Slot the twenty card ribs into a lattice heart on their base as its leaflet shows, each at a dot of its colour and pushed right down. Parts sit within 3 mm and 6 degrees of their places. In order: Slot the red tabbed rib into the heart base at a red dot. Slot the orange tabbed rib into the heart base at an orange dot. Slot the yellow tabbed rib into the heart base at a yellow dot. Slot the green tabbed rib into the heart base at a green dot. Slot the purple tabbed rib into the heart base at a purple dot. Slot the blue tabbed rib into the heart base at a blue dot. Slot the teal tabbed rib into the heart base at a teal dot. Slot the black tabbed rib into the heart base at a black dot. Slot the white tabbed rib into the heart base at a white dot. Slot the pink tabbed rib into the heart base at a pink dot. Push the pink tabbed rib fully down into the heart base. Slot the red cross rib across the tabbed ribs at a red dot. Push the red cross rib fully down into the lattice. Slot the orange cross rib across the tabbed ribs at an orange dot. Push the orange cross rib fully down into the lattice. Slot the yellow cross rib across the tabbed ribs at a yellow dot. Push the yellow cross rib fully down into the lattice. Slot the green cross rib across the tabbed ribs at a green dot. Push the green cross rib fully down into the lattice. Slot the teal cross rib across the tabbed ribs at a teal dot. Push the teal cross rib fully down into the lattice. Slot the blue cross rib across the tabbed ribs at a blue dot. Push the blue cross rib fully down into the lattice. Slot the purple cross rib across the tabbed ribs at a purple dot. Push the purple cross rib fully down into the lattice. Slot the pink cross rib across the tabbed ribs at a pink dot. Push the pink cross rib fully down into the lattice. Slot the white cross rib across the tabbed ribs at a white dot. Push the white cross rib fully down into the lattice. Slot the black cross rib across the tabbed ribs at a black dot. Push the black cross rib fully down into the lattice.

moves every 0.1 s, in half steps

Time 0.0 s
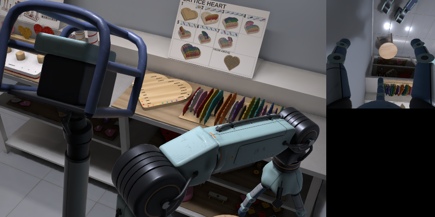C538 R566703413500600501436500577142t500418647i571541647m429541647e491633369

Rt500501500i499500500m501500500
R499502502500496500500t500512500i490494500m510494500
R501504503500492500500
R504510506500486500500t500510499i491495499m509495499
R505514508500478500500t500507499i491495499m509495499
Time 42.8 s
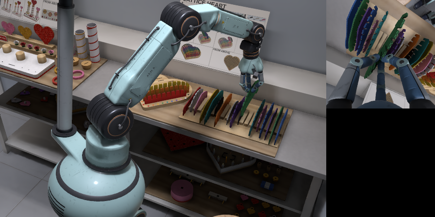C538 R586738589511599495412512546001t500490646i506505645m493505645e511643547

R413484549501520503500
R408496553499522502500
R410500552499524502500
R410500552502524501500
R408500551501522503500
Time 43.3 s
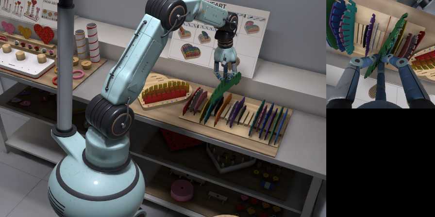C538 R560735604509599493425511565001t500490646i506505645m493505645e500637551

R408500553501522503500
R410502552501522503500
R408500551501524503500
R406500552501524503500
R408500553501524503500
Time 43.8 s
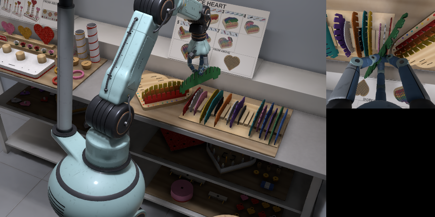C538 R534735618506600492441510580001t500490646i506505645m493505645e491635555

R410500552501522503500
R410500552502522501500i490491493m510492494
R408500551502524501500
R408502551501524503500
R419516544501520503500i489492492m510493493
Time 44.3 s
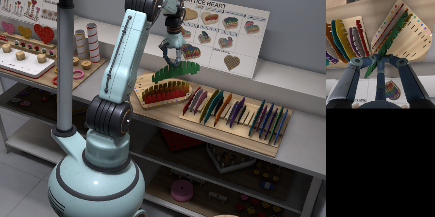C538 R509735632503600492460509591001t500490646i506505646m494505645e483636562

R435538537502516501500
R459556523502510501500
R484566509
R496564500
R500548500
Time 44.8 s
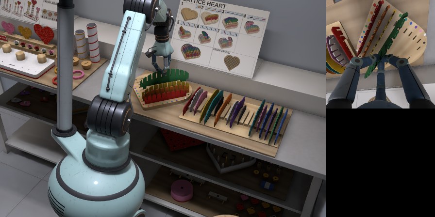C538 R499749637502600492468508594001t500490646i506505645m494505645e481642570

R500532500
R500518500
R500508500
hold
hold
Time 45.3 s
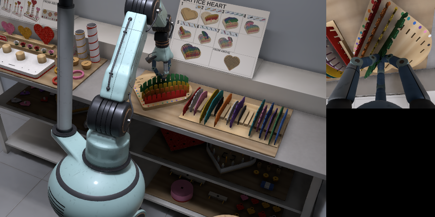C538 R498754637502600493468508594001t500490646i506505645m494505645e482644571

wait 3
R501506498502500501500
R501512498
R501516498503500499500
R500518500
R500514500500500500500
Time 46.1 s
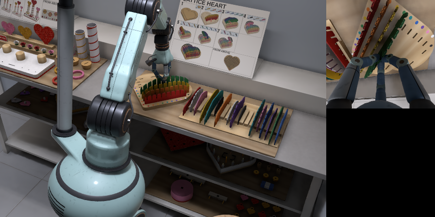C538 R499758637503600494468506594001t500490646i506505645m494505645e482644572

R500510500
hold
hold
hold
Rt500510495i491493493m508494494
Rt500504497i497497497m502498497
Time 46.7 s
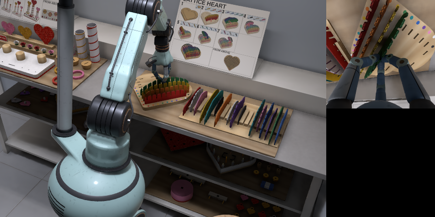C538 R499759637502600494468506594001t500490646i506505645m493505645e482645572

Rt500497500i505502501m495502501
Rt500495501i508503502m493503502
Rt500495501i508503502m493503503
Rm496502501
Rt500499500i502501500
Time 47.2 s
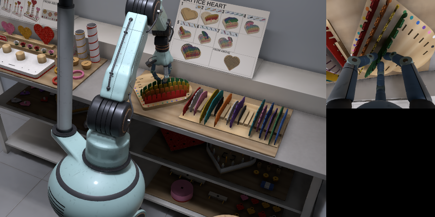C538 R499759637502600494468506594016t500484647i514508647m486508647e482645572

hold
R500492500
R499478502
R513468494500496500500
R538464478500488500500i499500500
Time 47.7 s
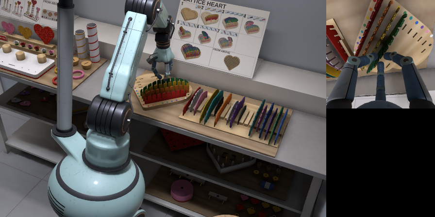C538 R501754636503600494465506594017t500484647i514508647m486508646e482643571

R563472464500482500500
R580486453500478500500
R585498449500476500500
R590500448500474500500
R588500448498474499500
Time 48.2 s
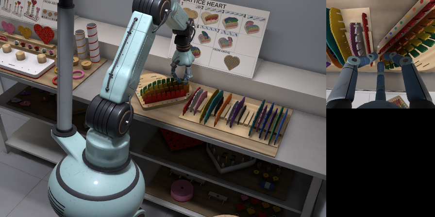C538 R521751625503600496448505585016t500484647i513508647m486508646e489639562

R591500446498472499500
R588500448500474500500
R588500448500474500500
R588500448498474499500
R591500446499474497500
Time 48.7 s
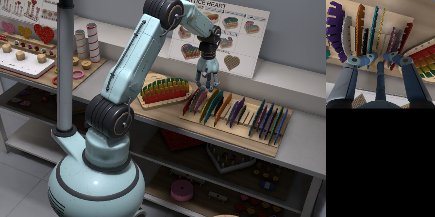C538 R546751610504600496428505569016t500484647i513508647m486508646e499640556

R587500449501474498500
R588500448500474500500
R585500449500476500500
R580500453500476500500
R566504461499480497500
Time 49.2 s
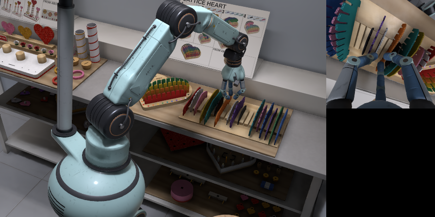C538 R572751595505600498412505548016t500484647i513508647m486508646e509644551

R543512476499488497500
R524516488500494500500
R508512495
R501508498501498498500
hold
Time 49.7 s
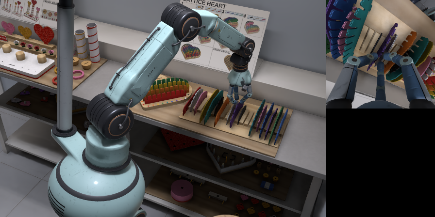C538 R576754593505600498410506543016t500484647i513508647m486508646e513646550

hold
hold
R502510501
R502520501
R500524500
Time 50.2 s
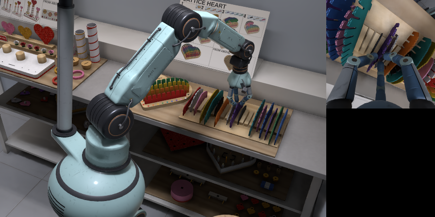C538 R576757593506600498410506543016t500484647i513508647m486508646e514647550

R500522500
R500518500
R500512500
hold
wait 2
Rt500506500i496497500m504497500
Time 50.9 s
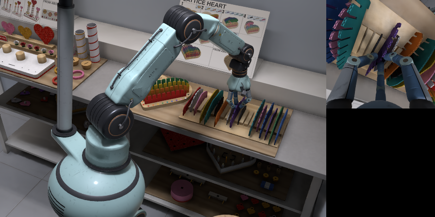C538 R576760593506600498410506543016t500484647i513508647m486508646e515649551

hold
Rt500506500i495497500m504497500
Rt500502500i495497500m505497500
Rt500502499i498498499m501499499
Rt500506497i494496496m506496496
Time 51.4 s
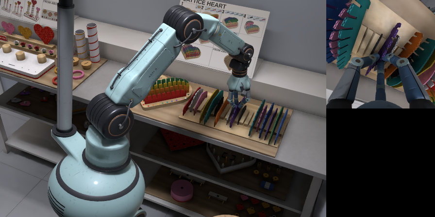C538 R576760593506600498410506543006t500488648i509506648m490506647e515649551

Rt500511494i490493492m510494493
Rt500513493i488491491m512492492
R500494500i490492493
R500480500i491492494m509492494
R500456500i491491494
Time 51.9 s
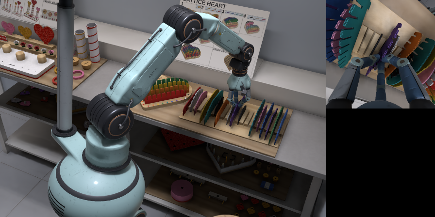C538 R576758593506600498410506543002t500490647i506505645m493505645e514648551

R500432500m508492494
R492414504500502500500
R478408513498506499500
R456424531498512499500
R431460547499518502500
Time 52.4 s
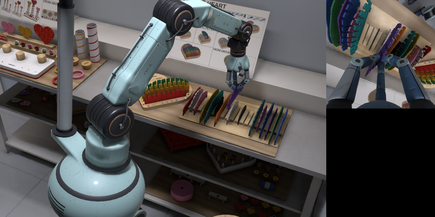C538 R571737596506600498412507548001t500490647i506505645m493505645e506639548

R417488556499522502500i492490494m508491495
R410496562498524499500
R410498562500522500500
R409500560500522500500
R411502561499524502500
